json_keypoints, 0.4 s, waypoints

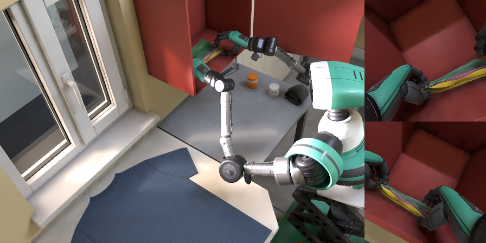R 682 -46 1128, 71 28 -65, 67 4 74, 38, tips 15 21 125, 21 74 125, 4 73 125, -13 73 121, -28 75 109. L 715 125 1123, 75 -18 -64, -66 -5 -75, 11, tips 15 -34 124, 21 -60 125, 4 -60 125, -12 -59 121, -27 -61 109. Base. Camera -142 1064 2169, 48 -48 -73, -77 -63 -9
{"right": {"points": [597.4, -79.9, 1206.2, 663.1, -47.7, 1106.7, 701.5, -45.2, 1149.6], "thumb": [15.1, 20.6, 124.7], "index": [21.3, 73.6, 125.1], "middle": [3.6, 72.8, 125.3], "ring": [-12.7, 73.4, 121.5], "little": [-27.6, 75.3, 109.4]}, "left": {"points": [625.5, 146.8, 1200.1, 704.8, 123.9, 1111.7, 725.2, 125.4, 1134.9], "thumb": [15.1, -34.0, 124.2], "index": [20.9, -59.9, 124.9], "middle": [4.0, -60.0, 125.0], "ring": [-12.3, -59.5, 121.2], "little": [-27.1, -61.1, 109.3]}, "base": [0.0, 0.0, 0.000]}

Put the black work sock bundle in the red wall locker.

{"right": {"points": [597.4, -79.8, 1206.2, 663.0, -47.6, 1106.8, 701.3, -45.1, 1149.5], "thumb": [15.3, 20.7, 124.7], "index": [21.2, 73.6, 125.1], "middle": [3.6, 72.9, 125.3], "ring": [-12.6, 72.6, 121.4], "little": [-27.6, 75.1, 109.4]}, "left": {"points": [628.1, 147.1, 1204.4, 701.2, 124.3, 1108.9, 732.9, 126.4, 1144.7], "thumb": [15.1, -22.9, 124.2], "index": [21.0, -71.0, 125.4], "middle": [4.1, -70.2, 125.5], "ring": [-12.3, -71.4, 121.2], "little": [-27.2, -73.3, 109.4]}, "base": [-0.1, 0.1, 0.000]}
